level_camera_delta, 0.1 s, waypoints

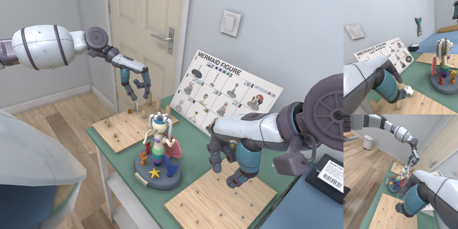R 134 337 268, 1 100 -1, -52 2 86, 8, tips 21 38 153, 23 78 155, 9 54 92. L -91 453 713, 23 93 -29, -97 21 -10, 11, tips 21 -36 153, 23 -80 155, 8 -54 93. Camera 609, 5 60 80, 100 -8 0

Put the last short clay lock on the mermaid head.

R500499500501500500501t500500500i500500500m500500500 L490530530493469506499t500500499i500500500m500500500
